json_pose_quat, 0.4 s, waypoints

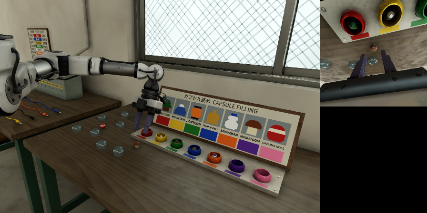R 671 -22 69, -39 -1 -92, 2 -100 0, 37. Base. Camera 137 -526 416, 75 58 -33, 62 -79 2
{"arm": {"position": [0.671, -0.022, 0.069], "rotation": [0.001, 0.980, 0.010, -0.199], "gripper": 0.037}, "base": [0.000, 0.000, 0.000]}

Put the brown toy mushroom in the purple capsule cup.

{"arm": {"position": [0.651, -0.022, 0.024]}}
